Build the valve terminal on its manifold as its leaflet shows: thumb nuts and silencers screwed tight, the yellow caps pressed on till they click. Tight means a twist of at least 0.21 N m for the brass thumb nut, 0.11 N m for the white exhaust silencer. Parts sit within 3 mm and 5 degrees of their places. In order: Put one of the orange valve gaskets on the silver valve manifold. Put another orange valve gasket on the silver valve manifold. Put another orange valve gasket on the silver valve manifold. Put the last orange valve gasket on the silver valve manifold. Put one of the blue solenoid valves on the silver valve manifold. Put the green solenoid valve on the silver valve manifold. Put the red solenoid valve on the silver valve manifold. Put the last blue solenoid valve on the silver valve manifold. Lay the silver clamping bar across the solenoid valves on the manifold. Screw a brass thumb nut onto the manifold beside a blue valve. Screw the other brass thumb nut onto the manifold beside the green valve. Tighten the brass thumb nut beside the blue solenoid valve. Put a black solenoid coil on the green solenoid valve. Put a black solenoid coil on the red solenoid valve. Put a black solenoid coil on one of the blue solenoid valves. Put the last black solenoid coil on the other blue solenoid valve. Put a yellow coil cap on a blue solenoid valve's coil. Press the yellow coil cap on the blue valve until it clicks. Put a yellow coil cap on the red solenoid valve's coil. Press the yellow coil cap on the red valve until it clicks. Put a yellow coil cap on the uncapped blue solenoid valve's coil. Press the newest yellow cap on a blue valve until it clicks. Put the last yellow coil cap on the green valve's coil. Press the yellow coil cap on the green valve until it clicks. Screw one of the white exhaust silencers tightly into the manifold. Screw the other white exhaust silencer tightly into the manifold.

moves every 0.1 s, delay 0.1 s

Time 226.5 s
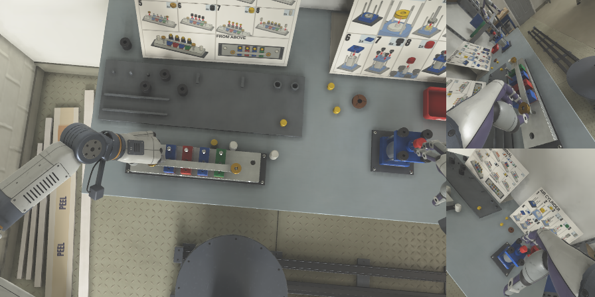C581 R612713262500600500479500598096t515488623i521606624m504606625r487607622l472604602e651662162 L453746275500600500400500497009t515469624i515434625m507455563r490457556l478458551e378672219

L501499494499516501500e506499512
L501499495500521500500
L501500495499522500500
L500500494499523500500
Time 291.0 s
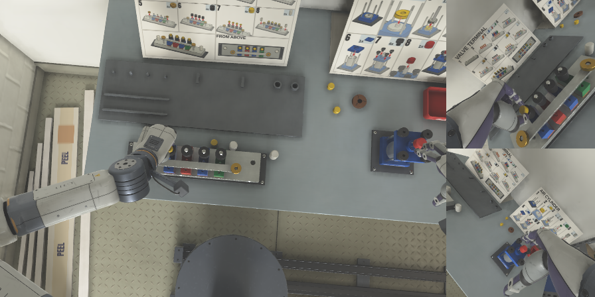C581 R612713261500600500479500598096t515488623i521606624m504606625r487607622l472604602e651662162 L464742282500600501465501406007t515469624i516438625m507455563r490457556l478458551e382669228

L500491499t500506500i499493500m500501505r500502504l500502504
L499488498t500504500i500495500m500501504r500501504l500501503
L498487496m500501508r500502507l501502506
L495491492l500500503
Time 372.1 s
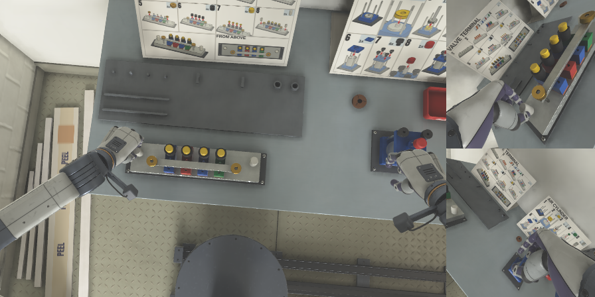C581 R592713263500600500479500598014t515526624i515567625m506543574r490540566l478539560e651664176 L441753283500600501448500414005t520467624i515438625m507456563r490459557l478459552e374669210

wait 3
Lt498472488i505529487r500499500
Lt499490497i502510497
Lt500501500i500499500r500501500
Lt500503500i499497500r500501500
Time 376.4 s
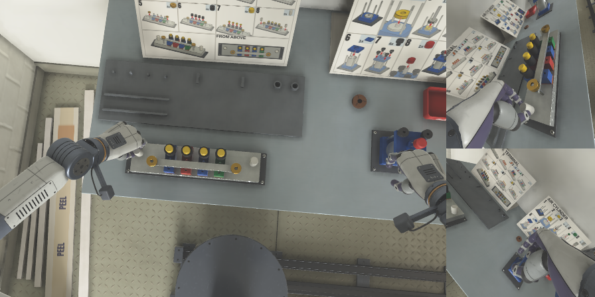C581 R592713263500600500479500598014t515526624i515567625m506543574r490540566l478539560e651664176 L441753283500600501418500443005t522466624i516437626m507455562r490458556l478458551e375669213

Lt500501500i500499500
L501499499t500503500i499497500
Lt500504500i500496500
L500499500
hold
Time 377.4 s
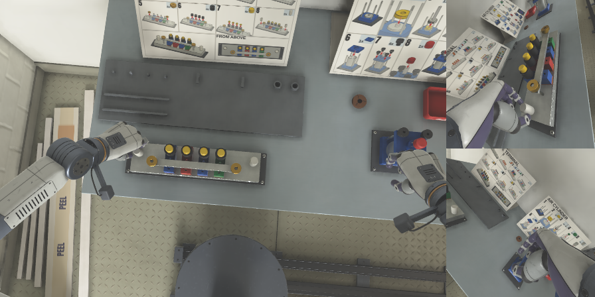C581 R592713263500600500479500598014t515526624i515567625m506543574r490540566l478539560e651664176 L441753283500600501418500443013t518472624i515433625m507457569r490459560l478460554e375669213

L502501498r500500502l501501503
Lr500500502
Lm499500502r500500502
Lr500500502l500500501
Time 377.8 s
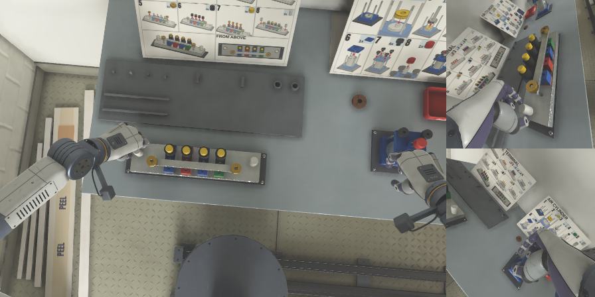C581 R592713263500600500479500598014t515526624i515567625m506543574r490540566l478539560e651664176 L441753282500600500418500443014t515473624i515433625m507456572r490459563l479461558e375669213

Lr500500502
Lt500496500i500504500r500500502l500499501
hold
Li500505500
Lt500497501i500499500
Lt500497500
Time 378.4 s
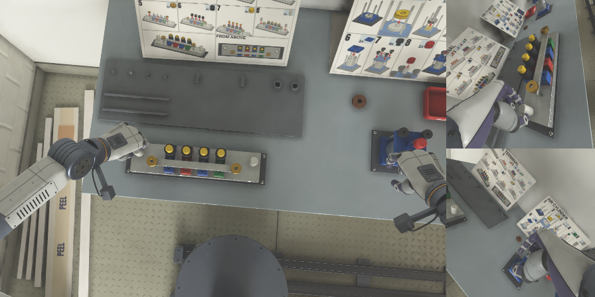C581 R592713263500600500479500598014t515526624i515567625m506543574r490540566l478539560e651664176 L441753282500600500418500443009t516470624i515435626m506456574r490459566l479461559e375669213

Lt499500500i500503499
Lt501487495i502517495m500501499r500500499l500500499
Lt503474489i505530488m500500497r500500497l500500497
L500500500500501500500t504465483i507537482l501500497
L500500499500506500500m500500497r500500497
L500500499500511500500m500500497r500500497l501499498
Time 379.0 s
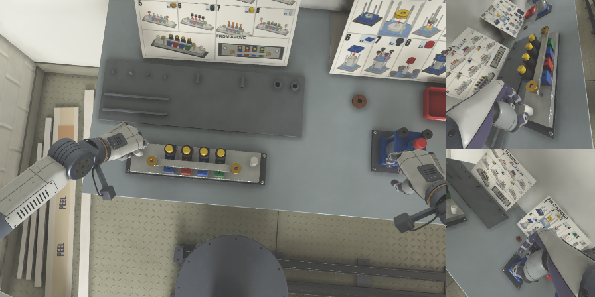C581 R592713263500600500479500598014t515526624i515567625m506543574r490540566l478539560e651664176 L441753282500600500418500443006t516467624i515437625m506456571r490459564l479461557e375669213

L500500499500515500500m500500497l501500498
L500500499500516500500t503467484m500500497r500500497l500500498
L500500499499517500500m500500497r500499497l500500498
L501500498499516500500
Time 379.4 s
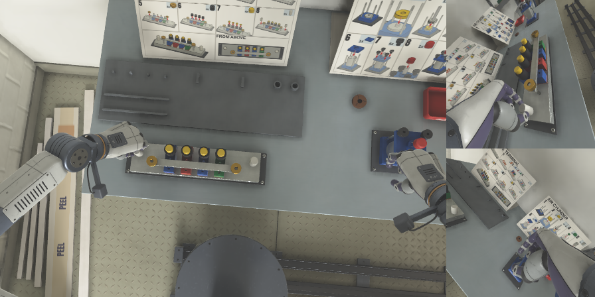C581 R592713263500600500479500598014t515526624i515567625m506543574r490540566l478539560e651664176 L441753283500600501409500458005t518466624i515437625m506456568r490460561l479460555e375670215

L501500498499513500500t499468484m500500497r500499497l500499498
L501500497500509500500
L501500497500507500500m500500497r500499498l500499498
L501500497499506500500
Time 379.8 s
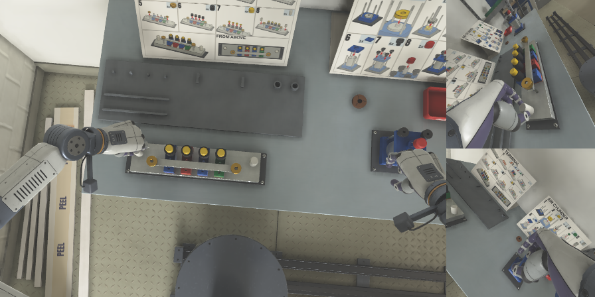C581 R592713263500600500479500598014t515526624i515567625m506543574r490540566l478539560e651664176 L441753283500600500404500473005t520466623i515437625m506456565r490459557l479459552e377671217

L500499499500499500500
Lt495468485i507536481m500499499r500499499l500499499
hold
hold
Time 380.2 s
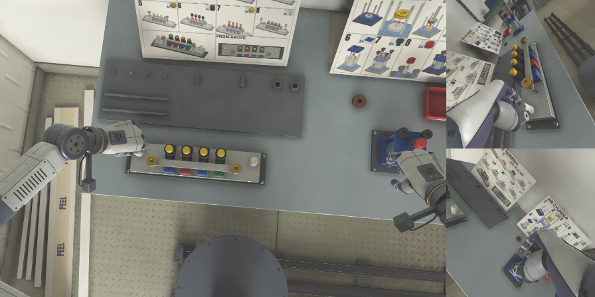C581 R592713263500600500479500598014t515526624i515567625m506543574r490540566l478539560e651664176 L441753283500600501403501474005t521466623i515437625m506456563r490458556l478459551e377671217

hold
Lt497477491i505527489
Lt498493498i501508498
L500498499t500501500i500499500
Lt500503500i500497500
Lt500503500i500497500
hold
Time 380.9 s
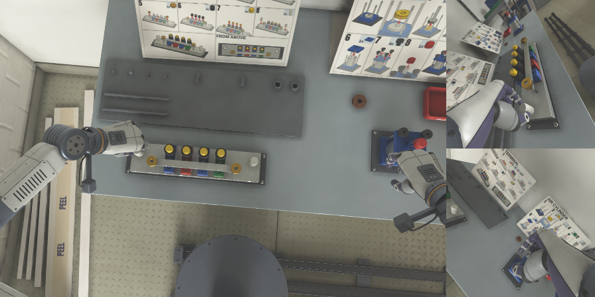C581 R592713263500600500479500598014t515526624i515567625m506543574r490540566l478539560e651664176 L441753283500600501403500474009t520468624i515434626m506455562r490457556l478458550e377671217

L500500500
Lt499502500i500501500m500501503r500501502l500501501
Lt497503500m500501506r500503503l501502505
L500496500t496502501m500501509r500502506l500502504
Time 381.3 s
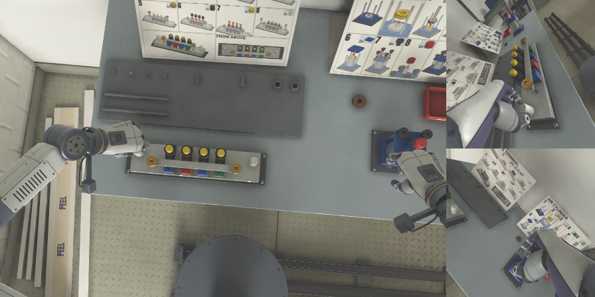C581 R592713263500600500479500598014t515526624i515567625m506543574r490540566l478539560e651664176 L441752283500600501403500474012t520471624i515433626m506455564r490458557l478458551e377671217

L500487500t496502501m500501506r500501504l501502506
L498472501500497500500m500499504r500500503
L494455503500492500500m500500502r500500502l501501504
L488448505500483500500t499511500i500489500m500500502r500500502
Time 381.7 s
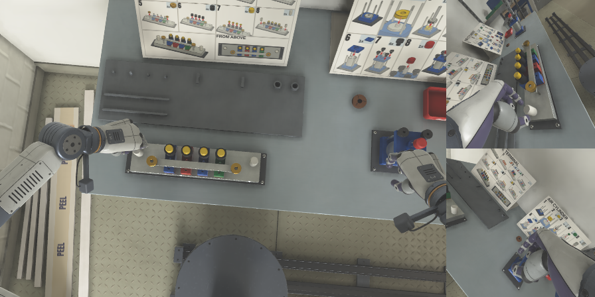C581 R592713263500600500479500598014t515526624i515567625m506543574r490540566l478539560e651664176 L441746283500600501404500472014t516473625i515433626m506456571r490460562l479461557e376670216

L481451509500473500500t499522500i500477500m500500502r500500502
L476464511499465500500m500500502r500500502
L474475512499462500500r500500502
L473483512499461500500r500500502
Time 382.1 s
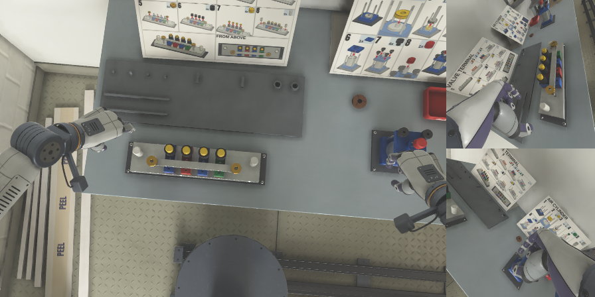C581 R592713263500600500479500598014t515526624i515567625m506543574r490540566l478539560e651664176 L433729286500600500420500439043t515493625i515412626m506456573r490460564l479461559e372665206

L473486513500461500500
L473488513500461500500
L474490512500462500500
L477493511500466500500
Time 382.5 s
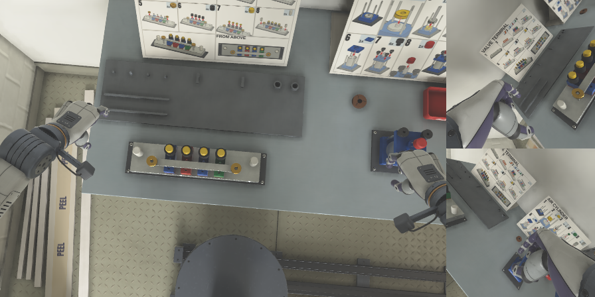C581 R592713263500600500479500598014t515526624i515567625m506543574r490540566l478539560e651664176 L423723291500600500461500408047t515496625i515411626m506456574r490460566l479461559e371663200

L483499508500475500500
L490502505500485500500
L496503502500493500500
L499501501
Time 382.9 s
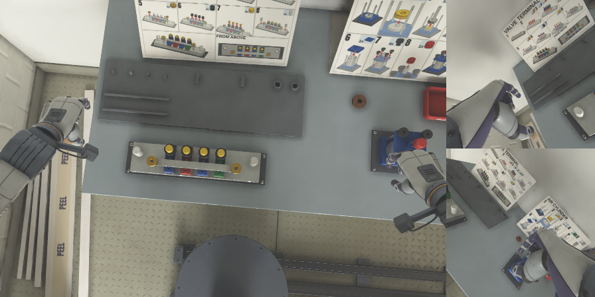C581 R592713263500600500479500598014t515526624i515567625m506543574r490540566l478539560e651664176 L417723294500600500490500401047t515496625i515411626m506456574r490460566l479461559e371663199

hold
hold
hold
hold
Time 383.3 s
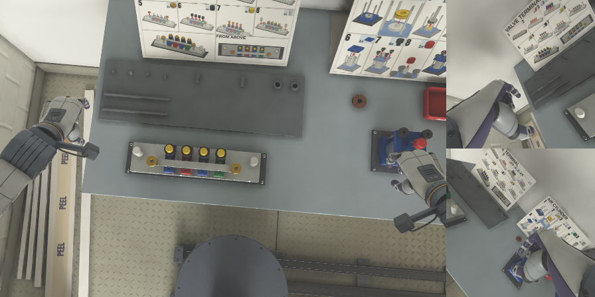C581 R592713263500600500479500598014t515526624i515567625m506543574r490540566l478539560e651664176 L417723294500600500491500400047t515496625i515411626m506456574r490460566l479461559e371663200

hold
hold
hold
hold
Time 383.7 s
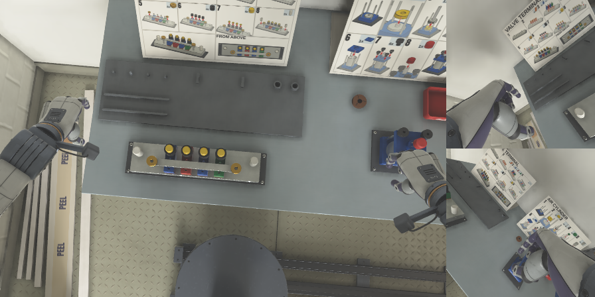C581 R592713263500600500479500598014t515526624i515567625m506543574r490540566l478539560e651664176 L417723294500600500491500400047t515496625i515411626m506456574r490460566l479461559e371663200

done
